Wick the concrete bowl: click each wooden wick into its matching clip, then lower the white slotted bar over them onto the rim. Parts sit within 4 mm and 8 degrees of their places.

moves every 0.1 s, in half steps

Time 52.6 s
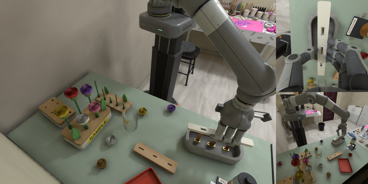C545 R587642334500600499466500406025t500475676i530524678m500524678r470524678e540530410

R497524500
R500528500
R500532500
R500534500
R500532500
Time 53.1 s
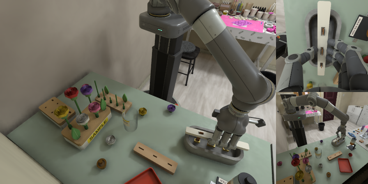C545 R587650334500600500466500406025t500475676i530524678m500524678r470524678e541536409

R499526501
R499518501
R500510500
Re497508497
hold
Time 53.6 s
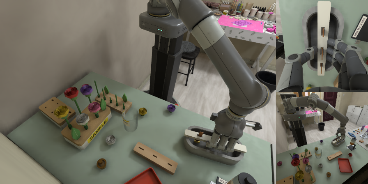C545 R587654334500600500466500406025t500475676i530524678m500524678r470524678e541539409

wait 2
Rt500508497r500497499
Rt500506498i500497499m500496499r500498500
Rt500502500i500499500m500499500r500499500
Rt500499500i500501500m500501500r500501500
Rt500498500i500502500m500502500r500502500
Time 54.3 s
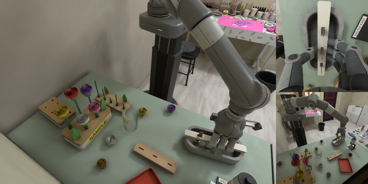C545 R587654334500600500466500406027t500475676i530525678m500525678r470526678e541539408

R500500500t500497500i500503500m500503500r500503500
Ri500502500m500502500
Rt500498500i500501500m500501500r500500499
Rt500498500r500499500
R500496500t500495500i500503500m500503500r500503500
R500488500t500494500i500505500m500505500r500505500
R499476501t500496500i500504500m500503500r500504500
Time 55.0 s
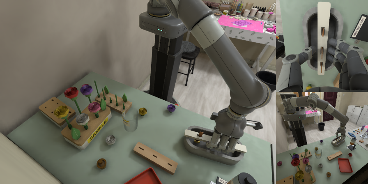C545 R587653334500600499466500406039t500468676i530530678m500531678r470531678e541538409

R499456501t500490500i500510500m500510500r500510500
R499442501t500486500i500514500m500514500r500514500
R499442504
R496450510496500499500
R492456517487500496500
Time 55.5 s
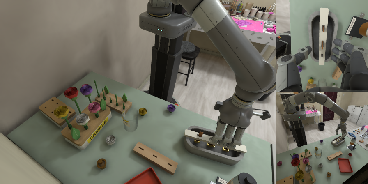C545 R586639335501600496466497406066t500454676i530544678m500544678r470544678e538527411

R490458529478500494500e448420528
R488464537473500491500e447412538
R487472542470500489500e460410545
R484480548468500490500e480412549
R486486552471500490500
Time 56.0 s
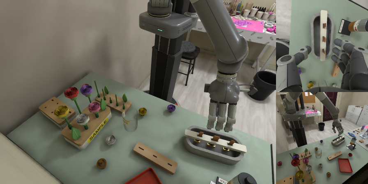C545 R583631346509594469465473410068t500454676i530544678m500545678r470545678e527503422

R490490544480500493500
R493494532488500495500
R497500516494500497500
hold
hold
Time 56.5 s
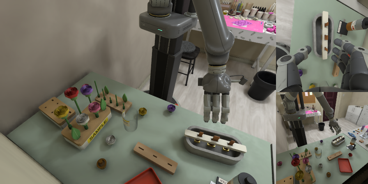C545 R582630351512591460464467413068t500454676i530544678m500545678r470545678e532492429

hold
hold
hold
hold
hold
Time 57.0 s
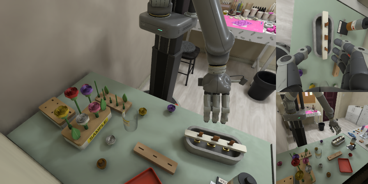C545 R582630351512591461464467413068t500454676i530544678m500545678r470545678e532493429

hold
hold
hold
hold
hold
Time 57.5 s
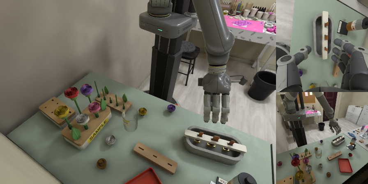C545 R582630351512591461464467413068t500454676i530544678m500545678r470545678e532493429

done
